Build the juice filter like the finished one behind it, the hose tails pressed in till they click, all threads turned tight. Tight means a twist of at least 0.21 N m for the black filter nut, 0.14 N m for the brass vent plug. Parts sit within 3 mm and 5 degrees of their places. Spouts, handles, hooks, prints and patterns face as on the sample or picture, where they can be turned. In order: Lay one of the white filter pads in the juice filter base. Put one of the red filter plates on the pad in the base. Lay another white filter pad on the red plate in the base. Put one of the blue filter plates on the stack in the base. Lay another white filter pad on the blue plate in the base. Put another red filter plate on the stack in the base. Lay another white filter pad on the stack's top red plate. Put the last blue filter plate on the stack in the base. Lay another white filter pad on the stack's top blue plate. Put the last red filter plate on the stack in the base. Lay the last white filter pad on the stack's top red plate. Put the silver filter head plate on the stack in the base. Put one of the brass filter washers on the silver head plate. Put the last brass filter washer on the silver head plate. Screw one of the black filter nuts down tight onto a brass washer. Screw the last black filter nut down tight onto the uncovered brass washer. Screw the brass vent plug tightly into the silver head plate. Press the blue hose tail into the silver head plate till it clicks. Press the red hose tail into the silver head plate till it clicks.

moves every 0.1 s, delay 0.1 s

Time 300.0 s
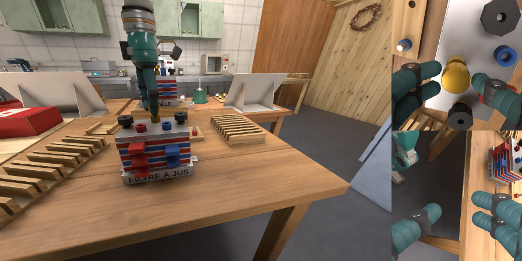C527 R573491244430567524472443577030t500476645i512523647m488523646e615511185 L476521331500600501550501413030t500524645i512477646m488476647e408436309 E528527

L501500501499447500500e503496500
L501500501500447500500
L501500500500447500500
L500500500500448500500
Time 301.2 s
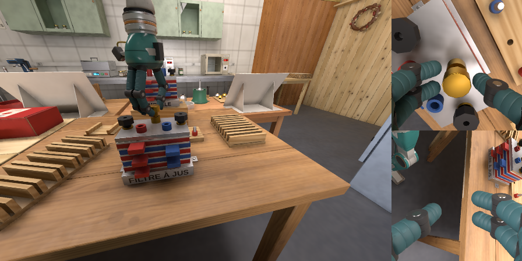C527 R573491244430567524472443577030t500476645i512523647m488523646e615511184 L476521331500600500529500596031t500525645i512477646m488476646e411432308 E528527

L499500500500447500500
L499500500500449500500t500496500i500503500m500504500
L500499500500456500500i500504500m500505500
L500500500500466500500t500496500
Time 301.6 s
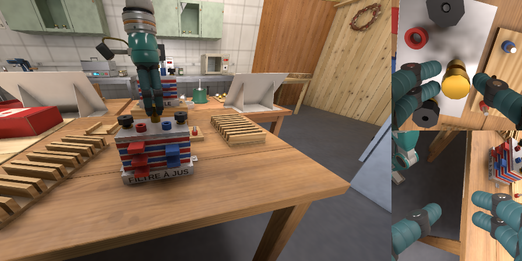C527 R573491244430567524472443577030t500476645i512523647m488523646e615511185 L476521331500600500454500589029t500524645i512477646m488477646e411430308 E528527

L500500500500481500500t500496500i500504500m500505500
Lt500499500i500499500m500501500
L499500500500499500500t500487495i500509497m500511496
Lt500474487i500519492m500521491
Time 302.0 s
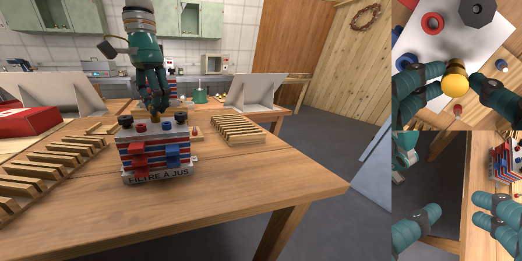C527 R573491244430567524472443577030t500476645i512523647m488523646e615511185 L476521331500600500429500570022t500520645i512481646m488480647e412430307 E528527

Lt500469482i500524489m500526488
L500500500500504500500t500472485i500522491m500525489
L500500500500521500500t500472485m500526489e501499500
L501499500500540500500
